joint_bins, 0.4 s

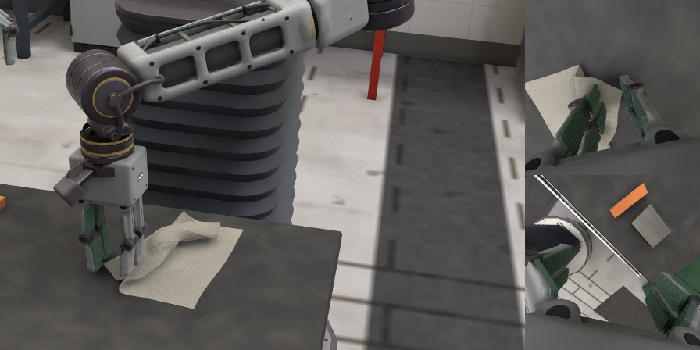R joints 89 65 -79 118 94 -99 25, 486 -269 188, 0 0 -100, 47 -88 0, 112. L joints 88 11 -102 64 92 -80 48, 658 7 19, 0 4 -100, -9 -99 -4, 32. Torso joints 361. Camera 1568 322 650, -87 -12 -47, -17 98 6

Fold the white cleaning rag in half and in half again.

128 128 128 128 128 128 128 255 128 130 128 129 128 128 127 50 128
